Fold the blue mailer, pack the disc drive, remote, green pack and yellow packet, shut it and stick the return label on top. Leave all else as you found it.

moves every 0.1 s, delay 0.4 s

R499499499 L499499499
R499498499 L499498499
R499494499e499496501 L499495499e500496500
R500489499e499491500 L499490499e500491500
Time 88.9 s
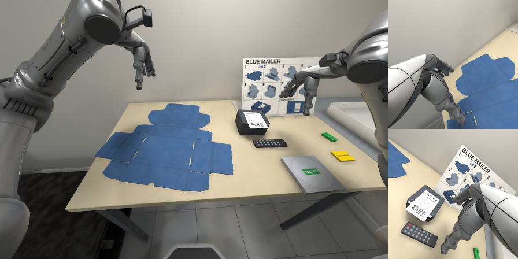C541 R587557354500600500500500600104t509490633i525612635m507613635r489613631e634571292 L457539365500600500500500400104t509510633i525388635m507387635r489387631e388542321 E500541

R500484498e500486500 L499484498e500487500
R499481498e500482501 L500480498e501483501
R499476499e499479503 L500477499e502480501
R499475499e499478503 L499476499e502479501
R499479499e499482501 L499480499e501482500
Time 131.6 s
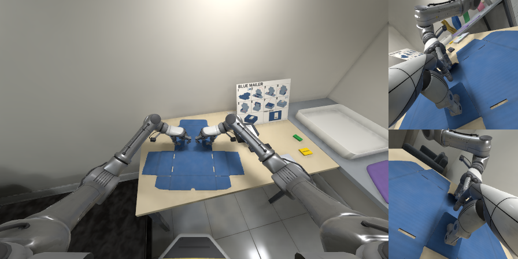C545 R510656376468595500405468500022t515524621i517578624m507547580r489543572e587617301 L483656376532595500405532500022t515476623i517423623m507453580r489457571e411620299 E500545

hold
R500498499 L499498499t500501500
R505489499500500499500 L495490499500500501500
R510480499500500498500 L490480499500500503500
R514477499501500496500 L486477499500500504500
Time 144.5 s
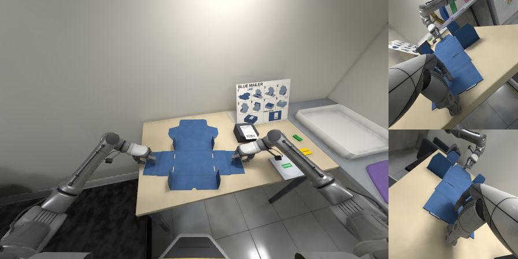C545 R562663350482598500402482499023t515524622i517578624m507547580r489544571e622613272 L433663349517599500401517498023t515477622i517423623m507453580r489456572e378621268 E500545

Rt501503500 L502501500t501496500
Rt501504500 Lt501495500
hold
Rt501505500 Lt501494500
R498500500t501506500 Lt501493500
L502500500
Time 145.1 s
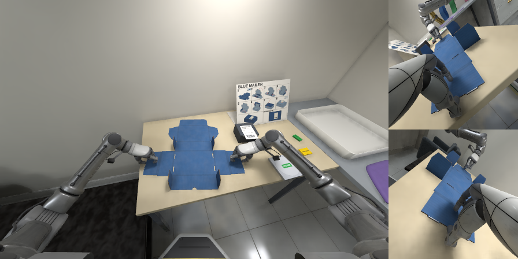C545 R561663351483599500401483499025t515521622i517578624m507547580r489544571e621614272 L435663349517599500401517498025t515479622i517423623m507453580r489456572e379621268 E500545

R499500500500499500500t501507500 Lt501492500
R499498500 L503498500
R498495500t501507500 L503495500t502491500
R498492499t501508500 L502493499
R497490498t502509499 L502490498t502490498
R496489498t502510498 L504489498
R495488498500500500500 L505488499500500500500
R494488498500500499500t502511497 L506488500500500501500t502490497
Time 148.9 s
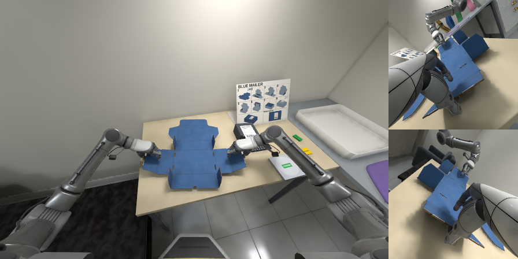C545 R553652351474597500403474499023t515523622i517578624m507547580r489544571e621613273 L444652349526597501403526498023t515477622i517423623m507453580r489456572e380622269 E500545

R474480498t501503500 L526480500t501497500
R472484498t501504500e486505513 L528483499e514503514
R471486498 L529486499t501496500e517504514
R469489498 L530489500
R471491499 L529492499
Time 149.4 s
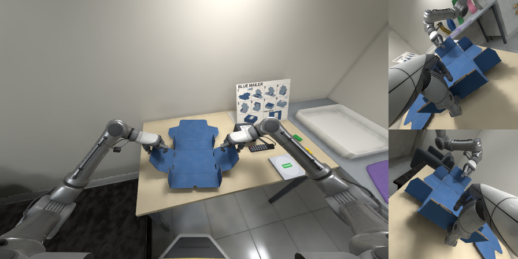C545 R541638351475597499403475499024t515522622i517578624m507547580r489544571e620611279 L455638349525597501403525499024t515478622i517423623m507453580r489456572e382620276 E500545

R482495498t501504499 L518495499
Rr500499500 Lt501495499
R499499499
Rt501505499 L500499499r500501499
R502500499t501506499 L497500499t501494499
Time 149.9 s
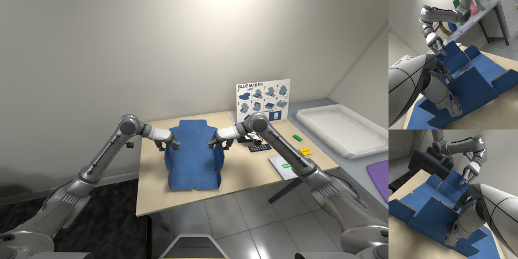C545 R526633350475597499403475499024t515522623i517578624m507547580r489544572e613613286 L470633349525597500403525499024t515478623i517423623m507453580r489456572e390621283 E500545

R515504499t501506498 L485503499
R529507499t501506498 L471507499
R535511499r500500499 L465511498t501495499
R534513499 L466513498
R530508500t500501500 L470508499t500499499
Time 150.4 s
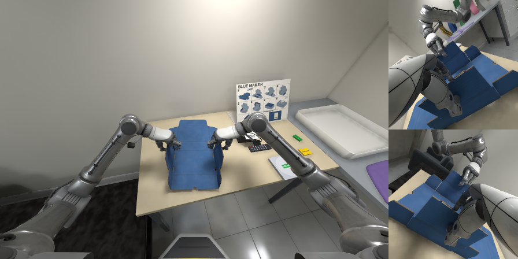C545 R527633350475597499403475499024t515523623i517578624m507547580r489543572e612613286 L469633349525597501403525499023t515477623i517423623m507453580r489457572e390621283 E500545

R524499500500500500500t500498501 L476499499t500502500
R517483500t499497501 L483484499t500504500e492493501
R511473500t499497501r500500501 L489473499
R505479499 L495479498t500502501
hold
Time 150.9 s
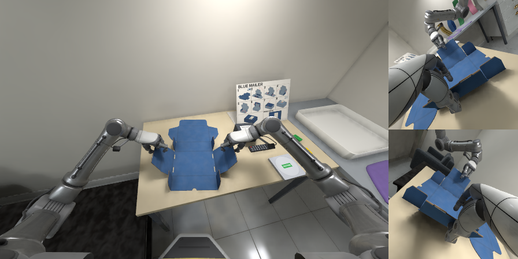C545 R544638350475597500403475499019t516528621i517578624m507547580r489543571e620611279 L452638349526597501403526499018t516472621i517423623m507453580r489457571e382619276 E500545

Rt500499500
L500499500
hold
R500499499
Lt500501501i500498502m500500501
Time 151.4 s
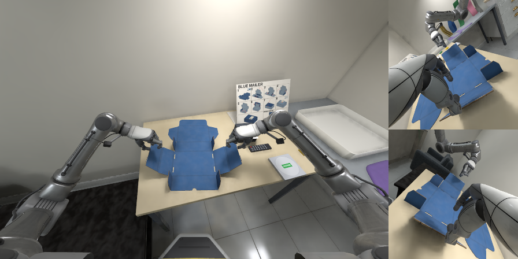C545 R548630351475597500403475499022t515524622i517578624m507547580r489543572e624606279 L448630349526597501403526499022t515476622i517423623m507453580r489457571e378616276 E500545

Lt498506506i500491508m499499512r500501505
Lt496518511i502478512m499490533r499498528
Lt495528510i505472509m499460549r498477552
Lt495525504i505477503m501444541r498440552
Li504492500m501453520r500439531
Lt499507498i504496499m501474502r501459507
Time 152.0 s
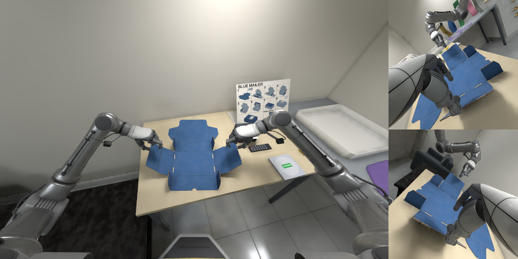C545 R548630351475597500403475499023t515524622i517578624m507547580r489543572e624606279 L448630349526597501403526499029t514480627i517416630m506453588r489458575e378616277 E500545

Lm500486499r501482498
Lr501490499
Lt500501500
Rt500499502i500502502m500500502 Lr500497500
Rt498492508i501511509m499502517r500499508
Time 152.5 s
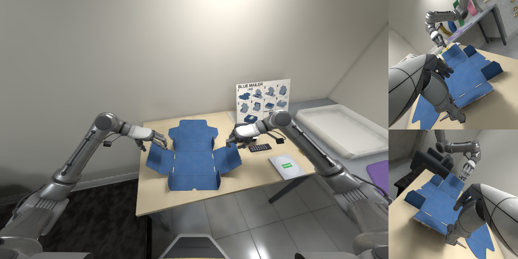C545 R548630351475597500403475499023t515524622i517578624m507547580r489543572e624606279 L448630349526597501403526499101t509509633i524389635m506394635r488395632e378616277 E500545

Rt496480512i502524512m498516539r499505533
Rt495473509i504526508m499550550r498531554
Rt496477503i506518502m501560536r496559549
Ri506509499m502540514r497560525
Rt499493499i504505499m501522501r503534506
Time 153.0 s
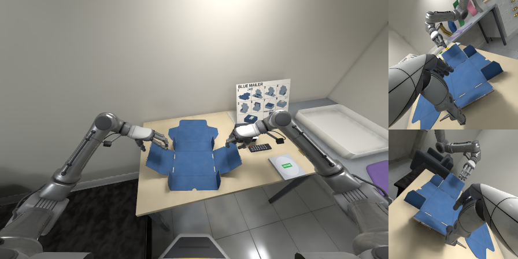C545 R548630351475597500403475499032t514519628i517586631m506547591r489542577e624606279 L448630349526597501403526499104t509510633i525387635m506387635r489387631e378616277 E500545

Rr503517498
Rr503508498
Rm500502500
Re509485504
Rr500501500e520467507
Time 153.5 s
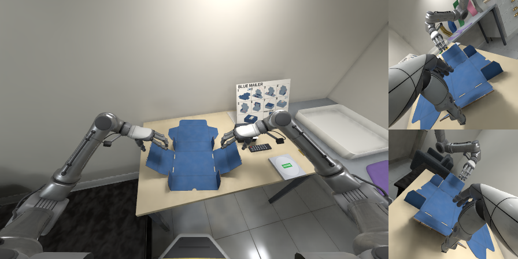C545 R548630351475597500403475499103t509491633i525612635m506609636r487606633e624606279 L448630349526597501403526499104t509510633i525387635m506387635r489387631e378616277 E500545

Re523458509
Re520457510
Re516457511
Re512457512
Re508460512
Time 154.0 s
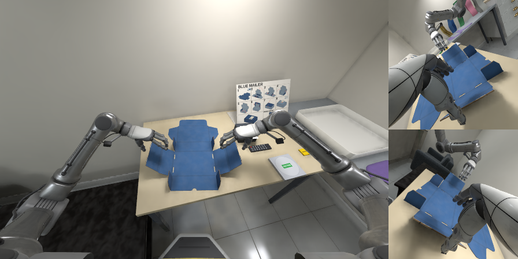C545 R548630351475597499403475499104t509490633i525612635m506612636r489613631e628600280 L448630349526597501403526499104t509510633i525387635m506387635r489387631e378616277 E500545

Re505462512
R502498497502500500500t501505501i500496501m500498500r500497500e505467507 L497497503498500501500t501496501i500503501m500503501r500503500
R506494490509501499500t501509501i500492501m500494500r500494500e511478490 L489491516492501504500t501492501i500506501m500507501r500506500
R509492482515502498500t502511501i500490501m500491500r500491500 L485485528487501506500t502490500i500509500m500510500r500509500
R510491479517502497500t502511500i500490500m500490500r500490500 L493486532485501507500t502490500i500510500m500511500r500510500
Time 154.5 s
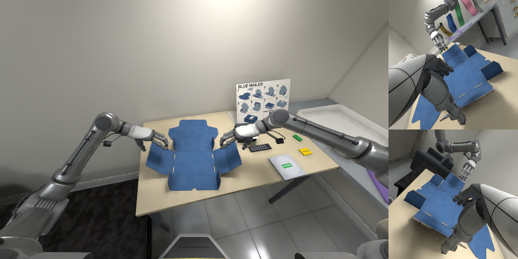C545 R548630351475597500403475499104t509490633i525612635m506612636r489613631e637576285 L448630349526597501403526499104t509510633i525387635m506387635r489387631e378616277 E500545

R510491479517502497500t502511500i500491499m500490500r500489500 L506492533485502507500t502490500i500509500m500510500r500510500
R509492479517502497500t502511500i500491499m500489500r500489500 L522500535485502507500t502490500i500510500m500510500r500510500
R506494479517502497500t502510500i500491500m500489500r500489500 L533507534486502508500t502489500i500510500m500511500r500511500
R497498479518502497500t502511500i500490500m500489500r500489500 L537516530488502508500t502489500i500510500m500511500r500511500
R488501479517501498500t501509500i500489500m500489500r500489500 L535522525489501506500t502490500i500510500m500511500r500511500
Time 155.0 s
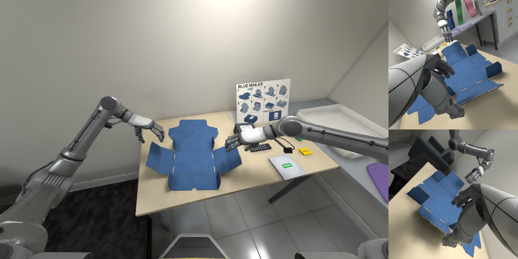C545 R551627345478596518402479497084t511502634i525601636m506603636r489604631e644562277 L444625359518597484402518497085t510499634i525398636m506398635r489396631e380606292 E500545

R484502480515501499500t499500500i500499500m500499500r500494500e501535479 L530525518491501505500t500497500i500510500m500505500r500505500
R485503485514503498500t500511498i499493499m500496499r500495500e499526489 L526525513493501505500t500498500i500505499m500505499r500505500
R483505484514502498500t500499500i500498500m500497500r500499500e498520495 L519521509496500504500t500498500i500503499r500504500
R480506480516501498500t500502500i500496500m500495500r500498500e496525495 L509511504499500502500t500501500i500501500m500501500
R479508479518502497500t500507500i500496500m500498500e493538491 Lt500494499i500505500m500501500
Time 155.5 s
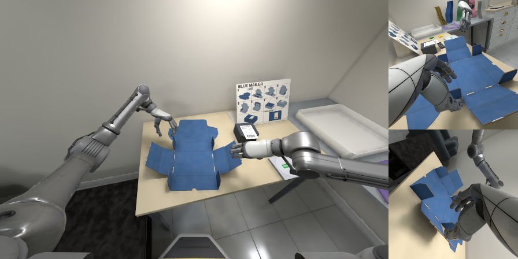C545 R551625335485585550401486494049t513519634i525584635m506585636r489584631e649560261 L460632376505589455400504498050t513482634i525415636m506416636r489415631e404595317 E500545

R478509479518502497500t502523495i499488498m500495498e489547488 Lt500499500i500500501
R477512481518502497500t500501500i500499500m500499500e484555483 Lt500497500i500501500
R477517484518502497500t498491501i501504500e478561476 Lt500501500i500498500
R477521485518502497500i501507501e472562469 L500500499
R477522485518502497500e468558463
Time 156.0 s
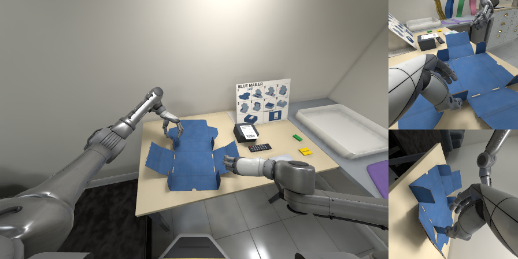C545 R543627327491570571400492495042t514523634i525580635m506581635r489581631e647576255 L467639379500586449400500498045t513481634i525421635m506419635r489419631e418592324 E500545

R481518487515502498500e472543467
R490509493e485521483
R497502498502499499500e496505497
Re500499502
R500499500500500500500
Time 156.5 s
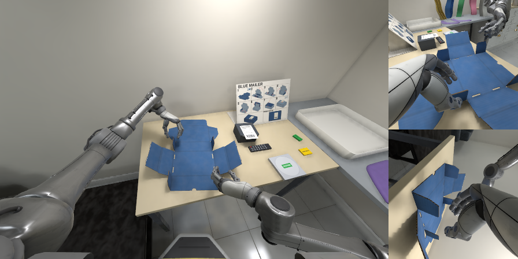C545 R530637319498541591400499498042t514522634i525580635m506580635r489581631e635607240 L467640380500587450400499498043t514479634i525420635m506420635r489419631e418592324 E500545

hold
R499505499t501503500i500497500m500497500r500497500 L499505498t500498500i500503500m500503500r500503500
R499517499t501505500i500496500m500495500r500495500 L499517499t501496500i500505500m500504500r500505500
R500526500i500496500 L500525499m500504500
R500528500t500508499i499496500r500497500 L500526499t500497500m500503500
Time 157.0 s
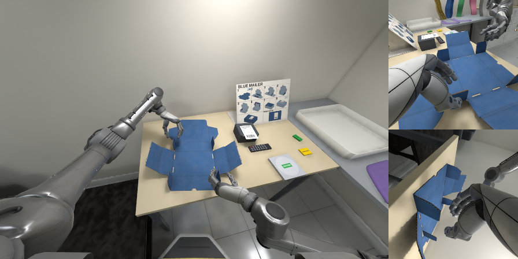C545 R528638318498537593400500498042t514522634i525580635m506580635r489581631e631613235 L467640380500587450400500498043t514479634i525420635m506420635r489419631e418592324 E500545

R499524500t500499500i500500501r500499500 L500523499t500499500i500501500m501500500
R499518500t500503500i500498500m500498500 L500518499t501489498i499507498m500503499
R499512499t500498501i501500500m501500500 L501511498t500499500i500501500m500501500
Ri500499500 L500504498t500497500i500502500
Rm500501500 Lt499504501i500496501m500499501
